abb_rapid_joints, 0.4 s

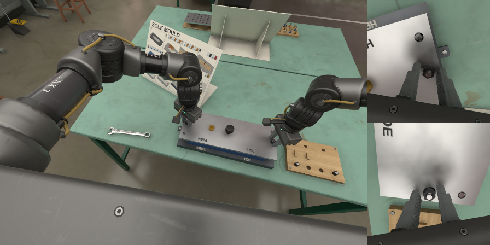R joints 89 41 -123 104 -57 -8 -134, 470 -316 881, 0 0 -100, 97 26 0, 26. L joints 80 6 -105 82 -72 -8 133, 506 56 881, 1 0 -100, 56 83 1, 26. Torso joints 832. Base. Head 9 59. Camera 118 10 1512, 52 8 -85, 15 -99 0
T_ROB_R: MoveAbsJ [89.1,40.5,-123.0,103.9,-57.3,-8.4,-133.8], vmax, fine, tool0;
T_ROB_R: g_MoveTo 26.1;
T_ROB_L: MoveAbsJ [79.6,5.7,-105.4,81.9,-72.4,-8.3,132.6], vmax, fine, tool0;
T_ROB_L: g_MoveTo 26.1;
Set_torso [831.6];
Set_base [0.0,0.0,0.0];
Set_head [8.9,58.5];

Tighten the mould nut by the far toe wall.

T_ROB_R: MoveAbsJ [89.1,40.5,-123.0,103.9,-57.4,-8.3,-133.5], vmax, fine, tool0;
T_ROB_R: g_MoveTo 0.1;
T_ROB_L: MoveAbsJ [79.6,5.6,-105.4,81.8,-72.4,-8.3,132.3], vmax, fine, tool0;
T_ROB_L: g_MoveTo 0.1;
Set_base [-0.1,0.0,0.0];
Set_head [8.8,58.5];
